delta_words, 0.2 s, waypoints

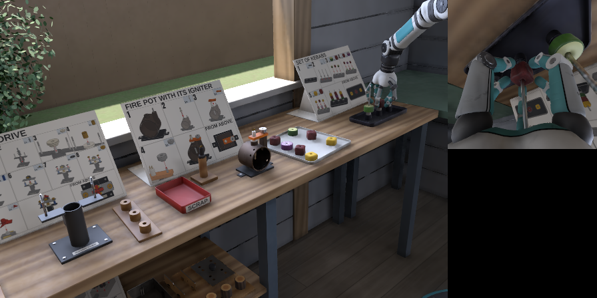R 659 592 1795, -7 98 19, -62 -19 76, 50, tips 0 -34 146, 31 -11 146, 20 26 146, -19 26 146, -30 -10 146. Base. Camera 665, -3 40 92, 100 7 0

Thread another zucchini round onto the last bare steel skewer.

R up 50 ccw 1 close 1t500500501i500500501m500501501r500500501l498499500 B500500500
